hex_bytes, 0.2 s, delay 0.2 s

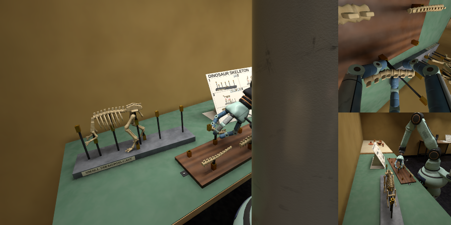R 175 343 559, -69 72 -4, -72 -68 14, 38, tips 0 -27 146, 23 13 147, -23 13 147. Base. Camera 408, -4 39 92, 100 9 0

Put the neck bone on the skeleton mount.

800800800800800800E148007CC7F581E8137EB7DC8147EB800800800
